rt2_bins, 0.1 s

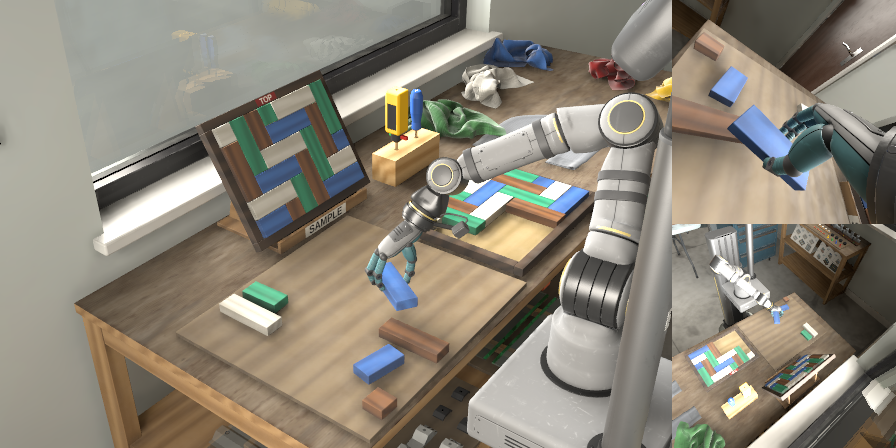R 417 48 92, 1 1 -100, 51 86 1, 36, tips 13 15 105, 17 64 105, 3 64 105. Base. Camera -294 1040 959, 55 -65 -52, -78 -63 -3

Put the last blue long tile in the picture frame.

0 129 108 128 130 126 115 187 128 128 128 128 128 128 128 128 128 128 128 128
